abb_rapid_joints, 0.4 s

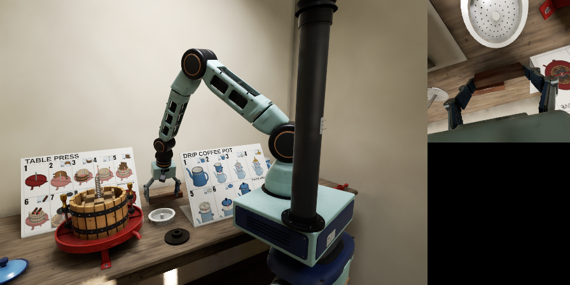R joints -25 45 -12 104 -6 15 40, 590 105 49, 32 -8 -94, 31 95 2, 119. Torso joints 389. Base. Camera -274 579 481, 72 -67 -19, -68 -73 -1
MoveAbsJ [-24.5,45.3,-12.0,104.4,-5.6,14.5,40.5], vmax, fine, tool0;
g_MoveTo 119.1;
Set_torso [389.0];
Set_base [0.0,0.0,0.0];

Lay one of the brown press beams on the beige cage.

MoveAbsJ [-24.5,39.3,-12.0,104.6,-5.8,20.4,39.3], vmax, fine, tool0;
g_MoveTo 109.4;
